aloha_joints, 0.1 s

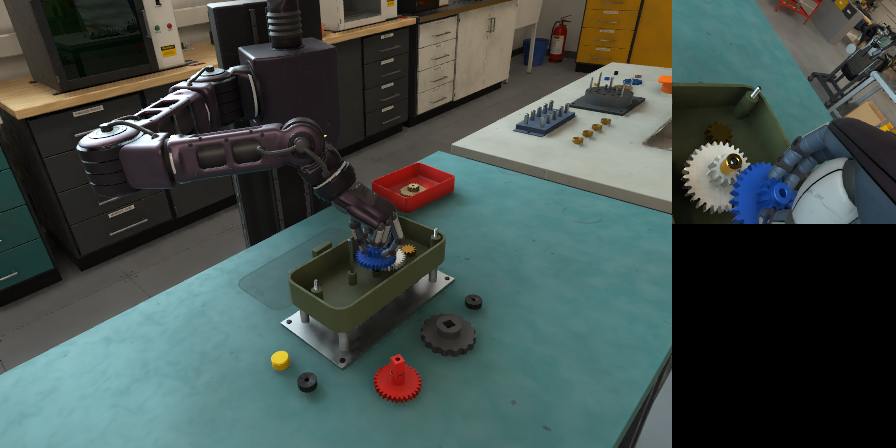R joints 90 41 -87 115 77 -58 25, 468 -12 108, -2 1 -100, 60 80 0, 19, tips 12 23 104, 20 55 105, 5 56 105, -8 35 47, -18 35 42. Torso joints 602. Camera 1030 -274 518, -81 29 -51, 37 93 -6
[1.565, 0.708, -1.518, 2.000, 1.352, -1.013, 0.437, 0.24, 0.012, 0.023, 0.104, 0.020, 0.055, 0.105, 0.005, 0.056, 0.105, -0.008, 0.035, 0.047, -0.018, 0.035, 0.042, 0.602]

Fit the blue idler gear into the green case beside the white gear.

[1.526, 0.709, -1.535, 2.005, 1.302, -0.988, 0.447, 0.06, 0.013, 0.034, 0.101, 0.019, 0.048, 0.103, 0.005, 0.050, 0.103, -0.008, 0.035, 0.047, -0.018, 0.035, 0.042, 0.602]
